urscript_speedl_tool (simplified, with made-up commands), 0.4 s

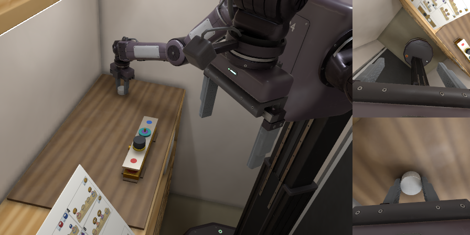R -169 776 1191, 0 100 0, 80 0 -60, 41. L 110 277 336, 0 100 0, -49 0 87, 110. Base. Camera 809, 7 61 79, 99 -11 0

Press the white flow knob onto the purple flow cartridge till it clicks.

right: speedl(in_tool([-0.087, 0.138, -0.076, 0.00, 0.00, -0.24]), a=5)
right: rq_move(187)
left: speedl(in_tool([0.000, -0.001, 0.000, 0.00, 0.00, 0.00]), a=5)
left: rq_move(0)
set_base([0.000, 0.000, 0.000])
